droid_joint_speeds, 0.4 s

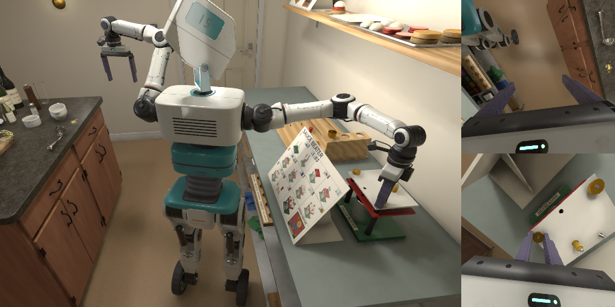R joints 125 74 51 80 82 96 148, -167 -675 184, 0 0 -100, 82 -58 0, 27. L joints 138 -9 93 85 43 98 101, 329 502 383, 0 0 -100, 0 100 0, 128. Torso joints 393. Base. Camera -906 -289 835, 81 15 -56, 18 -98 -1

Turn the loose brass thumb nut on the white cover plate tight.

[0.00, 0.00, 0.00, 0.00, 0.00, 0.00, 0.16, 1.00, 0.00, 0.00, 0.00, 0.00, 0.00, 0.00, 0.00, 0.00, 0.000, 0.000, 0.000, 0.000]
